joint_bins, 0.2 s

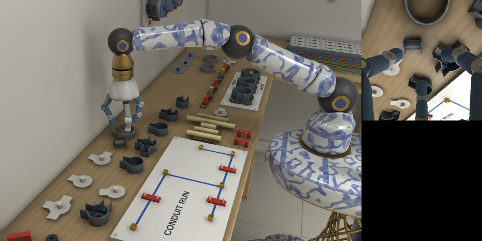R joints -6 61 37 41 -32 85 -155, 656 196 88, -1 -1 -100, -100 -7 1, 61, tips 0 -38 147, 34 19 147, -33 19 147. Torso joints 490. Base. Camera 236 1103 655, 23 -84 -49, -96 -29 5

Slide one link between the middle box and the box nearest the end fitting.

122 138 126 121 125 124 123 110 128 128 128 128 128 128 128 128 128 128 128 128 128
